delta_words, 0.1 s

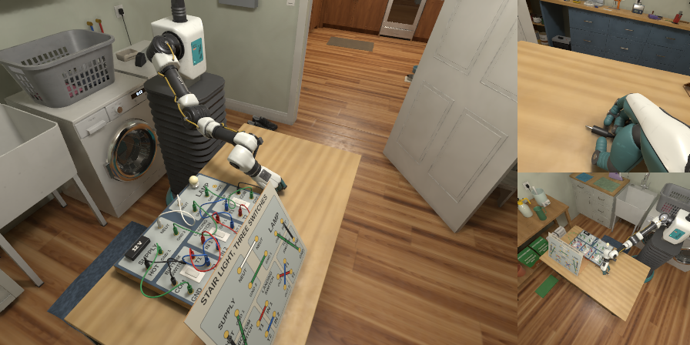R 90 822 824, 24 89 38, 84 1 -54, 10, tips 17 29 106, 17 65 108, 6 43 74, -10 40 66, -21 39 60. Base. Camera 830, 2 67 74, 100 -3 0

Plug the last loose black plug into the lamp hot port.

R down 12 near 1 tipaway 0 open 1t501500500i500500499m500500500r500500500l500500499 B500500500
